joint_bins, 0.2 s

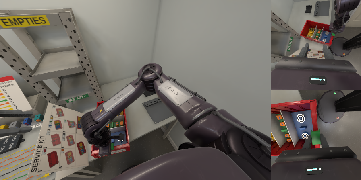R joints 89 2 -110 105 -71 -6 116, 316 50 178, 0 0 -100, -97 24 0, 29. L joints 106 88 -80 119 -76 35 -136, 422 260 474, 22 -60 -77, -97 -7 -23, 50. Torso joints 927. Base. Head -24 45. Camera 129 -28 784, 64 -29 -71, -41 -91 0

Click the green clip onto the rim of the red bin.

127 125 128 127 128 126 128 1 128 129 128 128 128 128 127 115 128 128 128 128 128 128
